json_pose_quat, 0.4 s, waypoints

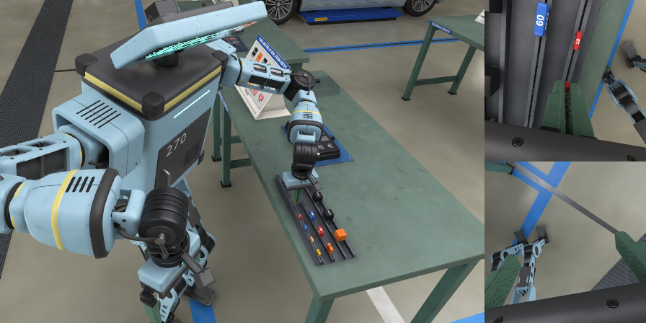R 373 -425 332, 0 0 -100, 0 -100 0, 110. L 414 188 57, 0 -1 -100, -73 -68 0, 4. Base. Camera 633 -694 952, -34 69 -64, 88 47 4
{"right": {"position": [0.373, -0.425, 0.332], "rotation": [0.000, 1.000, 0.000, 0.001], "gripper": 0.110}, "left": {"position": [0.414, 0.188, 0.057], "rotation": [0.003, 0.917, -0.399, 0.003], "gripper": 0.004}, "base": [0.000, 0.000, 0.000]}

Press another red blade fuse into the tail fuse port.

{"right": {"position": [0.372, -0.425, 0.332]}, "left": {"position": [0.393, 0.253, 0.101], "rotation": [0.003, 0.917, -0.398, 0.001], "gripper": 0.000}}
